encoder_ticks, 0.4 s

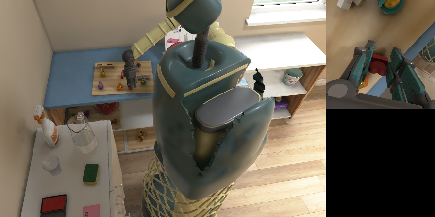R joints 94 25 55 103 85 57 -3, 670 -26 53, 0 0 -100, -99 13 0, 32. Torso joints 750. Base. Camera -452 505 1230, 53 -38 -76, -56 -83 3
3115,2329,2677,3224,3015,2699,2010,32,750,0,0,2048

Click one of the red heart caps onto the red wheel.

3168,2373,2688,3263,3052,2730,1854,0,748,0,0,2048
